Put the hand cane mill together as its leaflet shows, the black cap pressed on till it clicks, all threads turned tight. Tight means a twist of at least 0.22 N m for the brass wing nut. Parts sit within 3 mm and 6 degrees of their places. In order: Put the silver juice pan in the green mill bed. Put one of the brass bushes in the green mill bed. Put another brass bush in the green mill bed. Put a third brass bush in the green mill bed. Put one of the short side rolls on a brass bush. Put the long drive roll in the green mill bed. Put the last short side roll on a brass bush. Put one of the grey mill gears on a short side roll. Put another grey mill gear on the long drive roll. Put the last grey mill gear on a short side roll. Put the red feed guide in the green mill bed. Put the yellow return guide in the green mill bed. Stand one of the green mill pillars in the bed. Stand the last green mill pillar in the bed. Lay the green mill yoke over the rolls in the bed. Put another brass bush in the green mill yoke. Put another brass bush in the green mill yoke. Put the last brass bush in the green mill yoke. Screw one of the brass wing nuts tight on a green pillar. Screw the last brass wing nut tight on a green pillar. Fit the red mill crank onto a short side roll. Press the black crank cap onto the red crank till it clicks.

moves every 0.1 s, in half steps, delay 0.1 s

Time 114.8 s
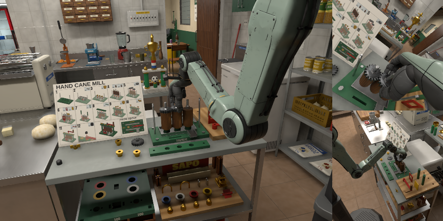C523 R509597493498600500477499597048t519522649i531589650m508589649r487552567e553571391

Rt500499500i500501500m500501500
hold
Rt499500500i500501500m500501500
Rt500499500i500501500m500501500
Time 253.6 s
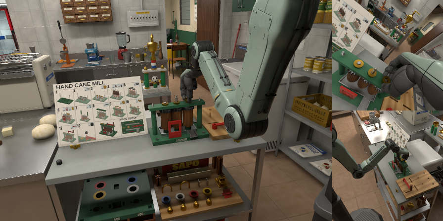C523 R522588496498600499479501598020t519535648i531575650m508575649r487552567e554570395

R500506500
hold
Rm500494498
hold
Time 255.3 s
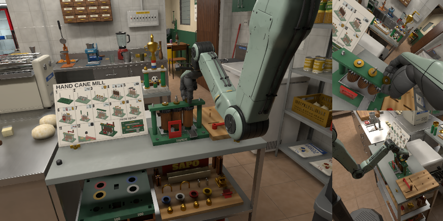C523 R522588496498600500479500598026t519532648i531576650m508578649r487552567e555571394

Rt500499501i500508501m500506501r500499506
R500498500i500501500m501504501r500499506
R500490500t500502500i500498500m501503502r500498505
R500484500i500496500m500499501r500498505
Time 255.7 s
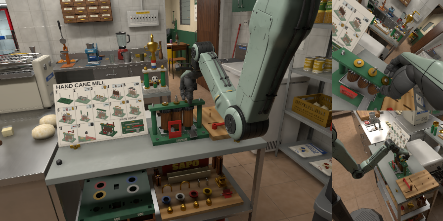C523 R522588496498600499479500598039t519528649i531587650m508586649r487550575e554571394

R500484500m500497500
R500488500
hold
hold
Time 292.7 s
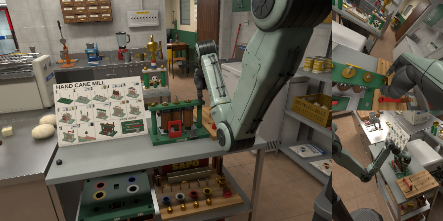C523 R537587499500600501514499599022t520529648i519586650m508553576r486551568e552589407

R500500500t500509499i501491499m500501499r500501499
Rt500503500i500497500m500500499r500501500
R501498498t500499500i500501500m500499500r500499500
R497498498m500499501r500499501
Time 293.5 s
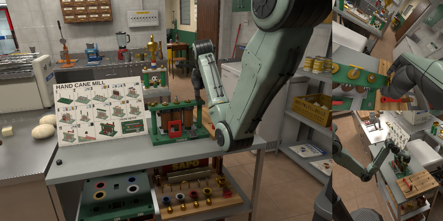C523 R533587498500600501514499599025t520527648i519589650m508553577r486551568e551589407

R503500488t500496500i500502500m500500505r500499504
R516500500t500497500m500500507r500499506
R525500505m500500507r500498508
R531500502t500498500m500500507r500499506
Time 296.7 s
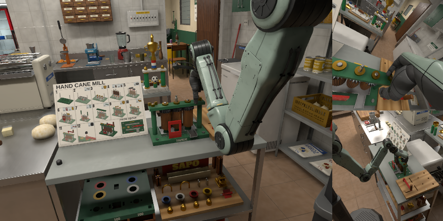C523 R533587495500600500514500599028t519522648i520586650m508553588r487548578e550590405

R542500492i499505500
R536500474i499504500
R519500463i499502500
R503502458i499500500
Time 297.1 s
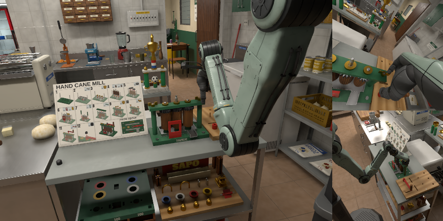C523 R540587493500600501514499599032t519522648i520593650m508553588r487548578e554591403

R485500462i499498500
R469500470i500496500
R459500488i500495500
R458502506i501494500
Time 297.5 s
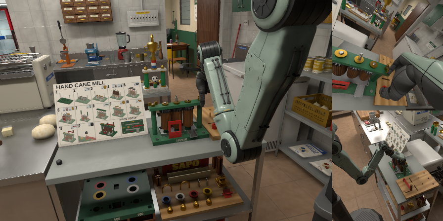C523 R536587486500600501514499599033t519522648i518595650m508553588r487548578e553592398

R465502524i501494500
R476500537
R496500544
R516502541i500502500
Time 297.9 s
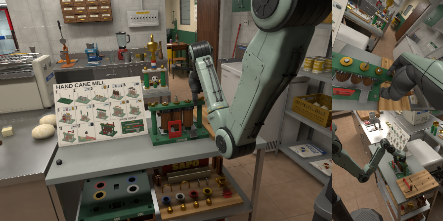C523 R530587491501600500514500599028t519522648i520586650m508553588r487548578e550591402

R532502528i500504500
R541500512i500505500
R542500492i499505500
R535500476i499505500
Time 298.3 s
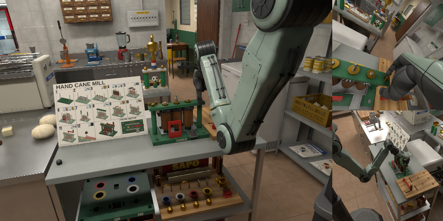C523 R537588496500600500514500599030t519522648i520589650m508553588r487548578e552590405

R521500464
R506500457
R485500462i499498500
R469500470i499496500
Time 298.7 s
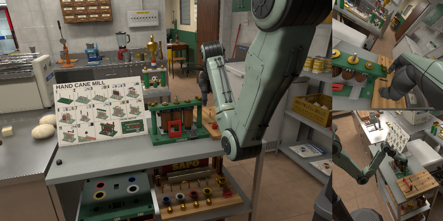C523 R540588488500600501514499599033t519522648i519596650m508553588r487548578e554592399

R459500488i500494500
R458502506i501493500
R464502523i501495500
R475502536i501497500
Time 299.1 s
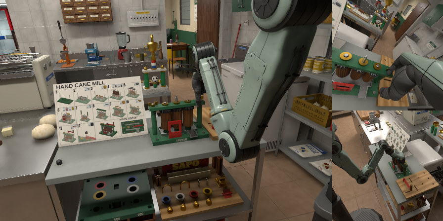C523 R532588487500600501515499599030t519522648i519589650m508553588r487548578e552592398

R496500544
R516500541i500502501
R531500527i499504501
R539502513i499505501
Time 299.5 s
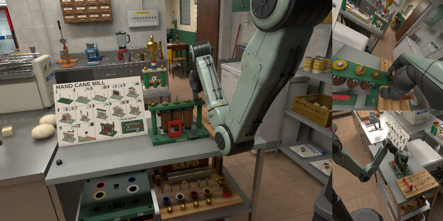C523 R532588495500600500514500599028t519522648i520586650m508553588r487548578e550590404

R534502501i499505500
R527502493i498506500
R521502484
R516500477
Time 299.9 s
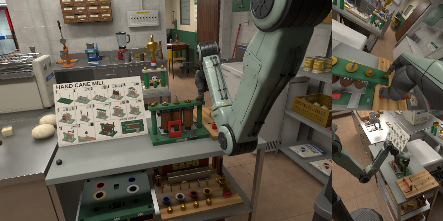C523 R538588495500600501513499599031t519522648i520593651m508553588r487548578e553590404

R511500476
R509500480i499496499
R509500484i498492499
Ri498489499
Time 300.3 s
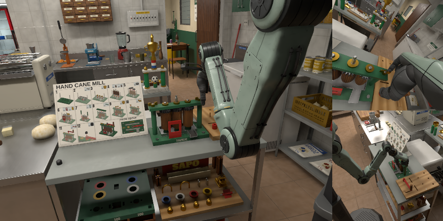C523 R539588492500600501513499599035t519522648i520600650m508553588r487548578e554591401

Ri498487498
Ri499485498
Ri499484498
Ri499483498
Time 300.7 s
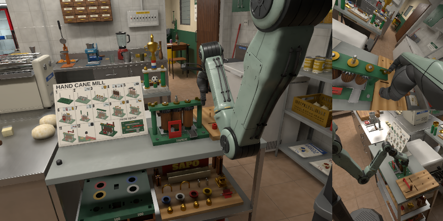C523 R539588492500600501513499599034t520522648i519598650m508553588r487548578e554591401

Ri499482498
Ri500482498
R507500483i500481498
R507500479i501480498
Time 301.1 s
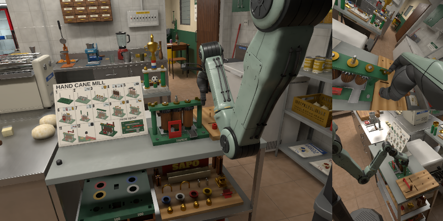C523 R540588492500600501513499599033t519522648i519596650m508553588r487548578e554591401

R507498472i501479498
R506500466i501477497
R505500468i501475497
R503500471i502471496
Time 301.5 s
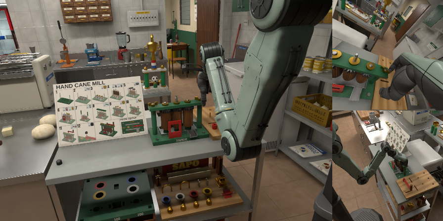C523 R540588490500600502513498599036t519522648i518601650m508553588r487548578e554592399

R503500474i503468496
Ri503465495
Ri504463494
Ri504461493
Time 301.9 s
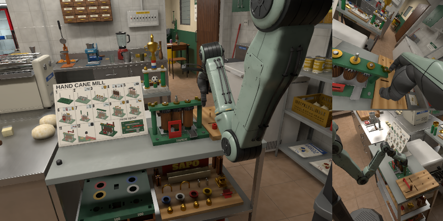C523 R539588489500600502513498599036t519522648i518602650m508553588r487548578e554592398

Ri504459492
Ri505457491
Ri505456490
hold
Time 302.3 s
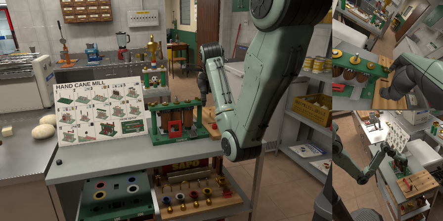C523 R540588489500600502513498599035t520522648i518600650m508553588r487548578e554592398

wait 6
Ri506458490
hold
hold
hold
hold
R504500486
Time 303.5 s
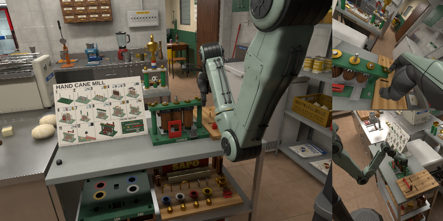C523 R540588490500600501513499599034t519522648i518599650m508553588r487548578e554592398

R507500500
R506498510497504498500
R505494515i505467491
R505486507
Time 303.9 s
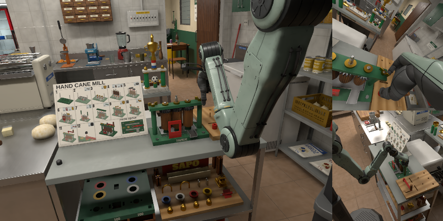C523 R540589494501600500514500599026t519522648i520582648m508553588r487548578e554591402

R502476497i503480493
R499478490i502486495
R496488491i502489497
Ri501493498
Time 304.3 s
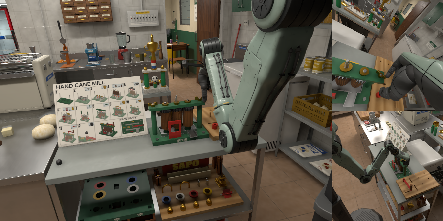C523 R542585495501600500515500599021t519522648i522571646m508553588r487548578e554590406

Ri500499500
Ri500502501
Ri498518503
Rt500497501i499522504m500500504
Rt500487502i498531505m499504524
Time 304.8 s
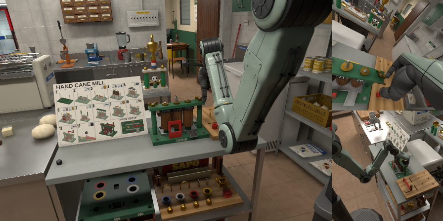C523 R541585494501600500515500599022t519522648i522574647m508553588r487548578e553590406

Rt500475501i506530502m498528551r500500501
Rt500472499i507526499m499554554
Rt501480498i507520497m501568537r500500501
Rt500488497i506511497m502543512r500500501
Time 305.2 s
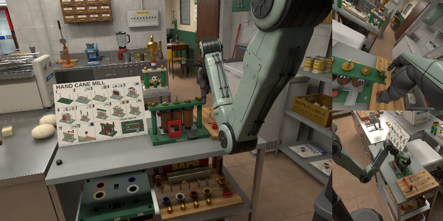C523 R541585494501600500515500599076t519499650i525614652m506576637r487548579e553590405

Ri504506499m502523501
Rt500497499m501509499
hold
hold
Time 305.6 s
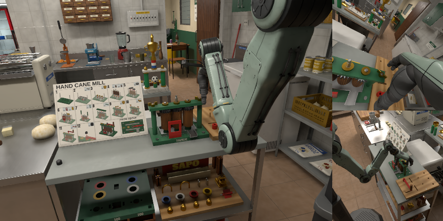C523 R541585494501600500515500599115t519488647i530626649m508623650r487548580e553590405

hold
hold
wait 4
R500486500t500506501i500497501m500498500
R504476505500498500500t500509501i500493501m500495500
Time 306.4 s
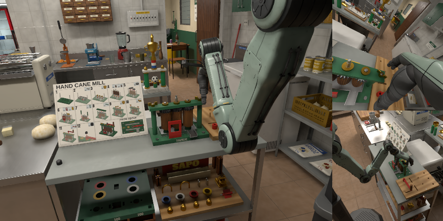C523 R541585494501600500515500599115t520487647i531626649m508626649r487548580e553590405

R516488521499490502500t500512501i500490501m500491500
R530510531499482502500t500511500i500489500m500490500
R549534523500476500500t500511500i500490499m500489500
R560552504502472501500t500511500i500490499m500489500
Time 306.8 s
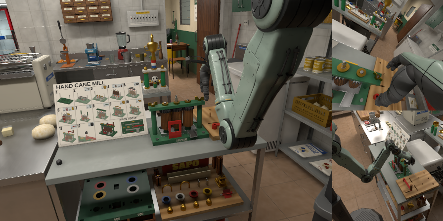C523 R544584498500600499507501600097t520500649i530615650m508617649r487548580e555588410

R561562487501470503500t499511500i500490500m500489500
R557566477502470501500t500511500i500490500m500489500
R541570480502478501500t500511500i500489500m500489500
R527572485500486500500t500510500i500489500m500489500
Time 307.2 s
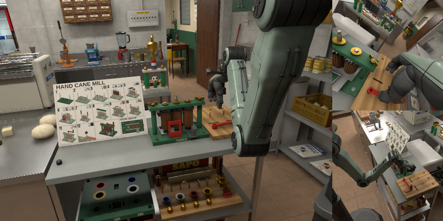C523 R558597497500600500484500599071t519513649i530602650m508604649r487548580e563592400

R516564493t500509500i500489500m500489500
R505550499t500508500i500489500m500489500
R500532500t500508500i500489500m500488500
R498518499t500509500i500494500m500489500
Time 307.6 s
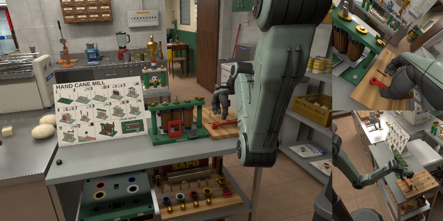C523 R561610495500600499478500598046t520524649i530588650m508590649r487548580e564594392

R500508500t500502500i500496500m500496500
Rt500503500i500497500m500497500
Rt500500499i500499500
Rt500505499i500498500m500497500r500500498
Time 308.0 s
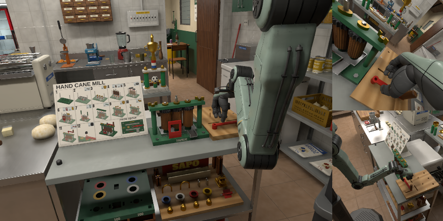C523 R561613495500600500478500598031t520530649i530580650m508581650r487548580e564594391

Rt500502500m500499500r500499500
Rt500502500r500500499
Rt500506499i500496499m500497499r500500498
Rt500499500i500501500m500501500r500500501
Rt500499500i500501500m500501500r500500501
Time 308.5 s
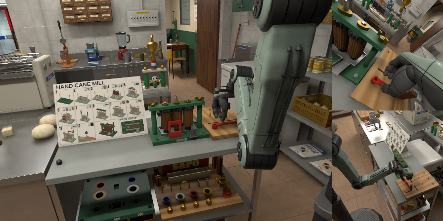C523 R561613495500600500478500598022t520536648i530577649m508578649r487548578e564594391

Rt500497501
R500502500500498500500
R500510500
R499520497
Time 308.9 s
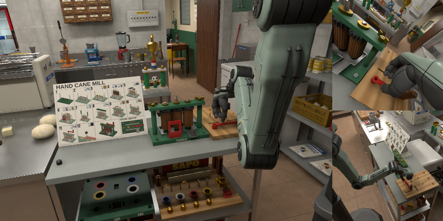C523 R561613495500600500477500597027t519533648i530579650m508580649r487548579e564594391

R499528497
R498532499
R500528500
R500522500
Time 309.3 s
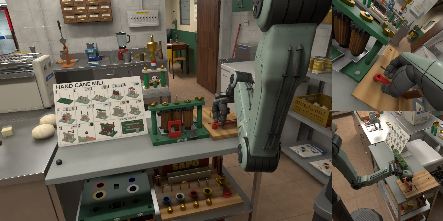C523 R561620495500600499477501597027t519533649i530579650m508580649r487548579e563595388

hold
R500502500
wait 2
Rt500504500i500498500m500497500
Rt500505500i500496500m500496500
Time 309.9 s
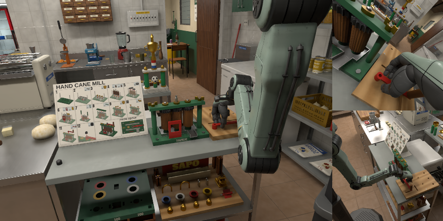C523 R561622495500600500477500597027t519533649i530579650m508580649r487548579e563595387

Rt500505500m500496500
Rt500504500i500496500m500496500
Rt500504500i500496500m500496500
Rt500504500i500496500m500496500
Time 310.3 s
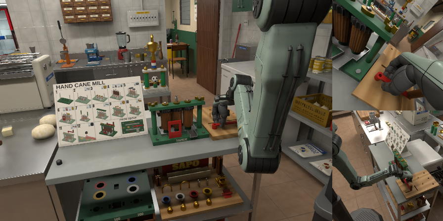C523 R561622495500600500477500597017t520539649i530575650m508575650r487548579e563595387

Rt500500499i500501500m500501500
Rt501511496i499496498m500496498r500500499
Rt502522492i499491497m499491496r500500496
Rt503529489i498486495m499486494
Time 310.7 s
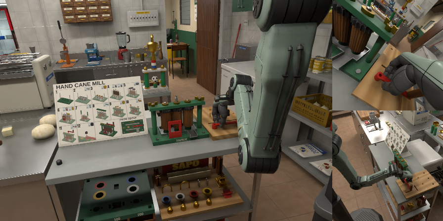C523 R561622495500600500478500597014t520541648i530574649m508574649r487548579e563595387

Rt503527490r500500496
Ri498486495r500500497
R500490500r500500497
R500476500r500501497
